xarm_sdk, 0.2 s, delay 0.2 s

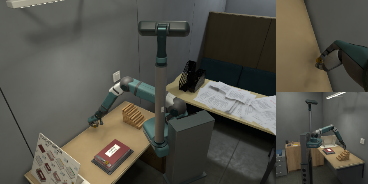R 543 470 53, 21 -11 -97, 47 88 0, 10, tips 15 29 124, 15 65 125, 7 44 64. Base. Camera -771 536 1188, 79 -28 -54, -36 -93 -4
arm.set_servo_cartesian([543.3, 470.5, 52.7, 180.0, 13.9, 151.8])
arm.set_gripper_position(89)
arm.move_thumb(14.8, 29.2, 124.2)
arm.move_index(15.0, 64.5, 125.2)
arm.move_middle(6.9, 43.9, 64.4)
base.move(0.0, 0.0, 0.0)

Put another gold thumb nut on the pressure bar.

arm.set_servo_cartesian([433.9, 480.4, 89.6, 180.3, 13.7, 159.7])
arm.set_gripper_position(0)
arm.move_thumb(16.7, 41.2, 121.2)
arm.move_index(16.7, 53.2, 122.1)
arm.move_middle(6.9, 44.9, 62.8)
base.move(-0.1, 0.0, 0.0)
